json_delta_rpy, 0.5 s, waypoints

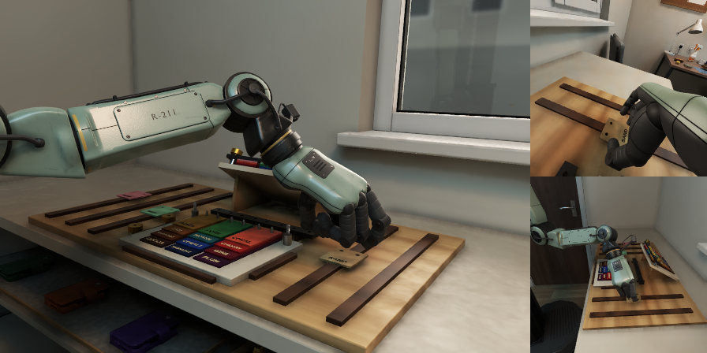R 486 -450 53, 36 -11 -93, -30 -95 0, 35, tips 21 19 135, 20 94 137, 8 53 89, -14 48 79. Camera -167 -533 277, 93 31 -20, 32 -95 3

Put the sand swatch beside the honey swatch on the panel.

{"arm": {"position": {"x": -0.8, "y": -1.6, "z": -30.6}, "rotation": {"roll": -0.3, "pitch": 0.0, "yaw": -1.0}, "thumb": {"thumb_x": -0.1, "thumb_y": -0.1, "thumb_z": 0.0}, "index": {"index_x": -0.4, "index_y": -0.1, "index_z": 0.0}, "middle": {"middle_x": 0.0, "middle_y": 0.3, "middle_z": 0.1}, "ring": {"ring_x": 0.0, "ring_y": 0.0, "ring_z": 0.1}}}
